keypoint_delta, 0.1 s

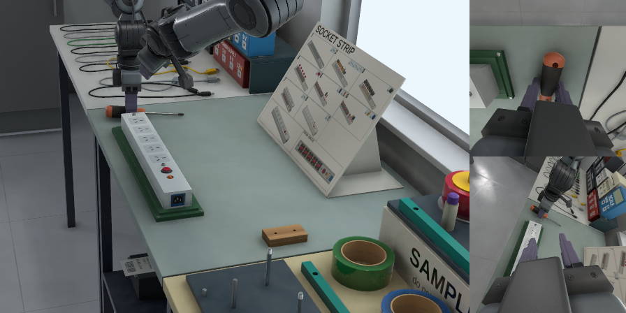R -149 556 1562, -20 59 78, 67 -50 55, 46. L -231 768 1791, -1 100 0, -16 0 99, 35. Base. Camera 786, 2 44 90, 100 -5 0

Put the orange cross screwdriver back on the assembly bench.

R500500500 L500500500498500510502500489 B500500500
